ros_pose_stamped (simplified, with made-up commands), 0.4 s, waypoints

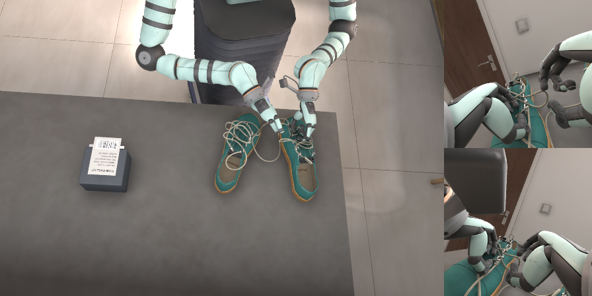R 528 -24 85, 50 49 -71, 84 -8 53, 7, tips 14 25 91, 15 54 92, 6 36 62. L 548 21 56, 38 -45 -81, -92 -23 -31, 7, tips 15 -26 90, 15 -53 92, 6 -37 62. Base. Camera 917 -356 1014, -36 14 -92, 23 97 6
right_pose: {position: {x: 0.5285, y: -0.0244, z: 0.0847}, orientation: {x: 0.630, y: 0.678, z: 0.378, w: 0.018}}
right_gripper: {position: 0.0074}
right_thumb: {thumb_x: 0.0143, thumb_y: 0.0250, thumb_z: 0.0908}
right_index: {index_x: 0.0146, index_y: 0.0537, index_z: 0.0917}
right_middle: {middle_x: 0.0056, middle_y: 0.0363, middle_z: 0.0623}
left_pose: {position: {x: 0.5485, y: 0.0211, z: 0.0565}, orientation: {x: 0.723, y: -0.618, z: 0.305, w: 0.050}}
left_gripper: {position: 0.0067}
left_thumb: {thumb_x: 0.0146, thumb_y: -0.0256, thumb_z: 0.0900}
left_index: {index_x: 0.0146, index_y: -0.0533, index_z: 0.0918}
left_middle: {middle_x: 0.0055, middle_y: -0.0365, middle_z: 0.0618}
base: {forward: 0.0000, left: 0.0000, turn_left: 0.000}

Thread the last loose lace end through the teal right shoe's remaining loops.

right_pose: {position: {x: 0.5283, y: -0.0251, z: 0.0846}, orientation: {x: 0.630, y: 0.678, z: 0.378, w: 0.017}}
right_gripper: {position: 0.0067}
right_thumb: {thumb_x: 0.0144, thumb_y: 0.0249, thumb_z: 0.0909}
right_index: {index_x: 0.0151, index_y: 0.0539, index_z: 0.0914}
right_middle: {middle_x: 0.0056, middle_y: 0.0363, middle_z: 0.0625}
left_pose: {position: {x: 0.5497, y: 0.0212, z: 0.0564}, orientation: {x: 0.725, y: -0.618, z: 0.301, w: 0.052}}
left_gripper: {position: 0.0000}
left_thumb: {thumb_x: 0.0146, thumb_y: -0.0296, thumb_z: 0.0900}
left_index: {index_x: 0.0161, index_y: -0.0461, index_z: 0.0918}
left_middle: {middle_x: 0.0055, middle_y: -0.0366, middle_z: 0.0620}
base: {forward: 0.0001, left: -0.0002, turn_left: 0.001}
